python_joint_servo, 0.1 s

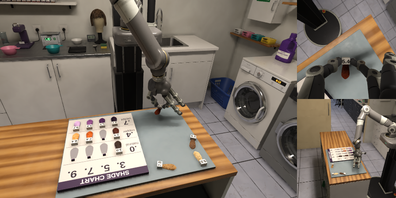R joints 31 59 40 117 -59 37 -20, 467 81 84, -16 18 -97, 62 78 5, 22, tips 0 -25 176, 30 114 166, 0 20 178, -30 114 166. Torso joints 968. Base. Camera 1218 -209 617, -81 24 -53, 26 97 4
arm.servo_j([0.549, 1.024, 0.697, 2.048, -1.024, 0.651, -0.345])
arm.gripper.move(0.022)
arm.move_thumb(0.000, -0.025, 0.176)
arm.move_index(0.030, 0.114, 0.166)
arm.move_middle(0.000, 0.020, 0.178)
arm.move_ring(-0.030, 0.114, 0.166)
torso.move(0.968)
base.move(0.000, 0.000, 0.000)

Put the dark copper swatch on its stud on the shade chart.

arm.servo_j([0.623, 0.995, 0.672, 2.059, -0.948, 0.579, -0.199])
arm.gripper.move(0.007)
arm.move_thumb(0.000, -0.019, 0.174)
arm.move_index(0.030, 0.111, 0.168)
arm.move_middle(0.000, 0.011, 0.175)
arm.move_ring(-0.030, 0.111, 0.168)
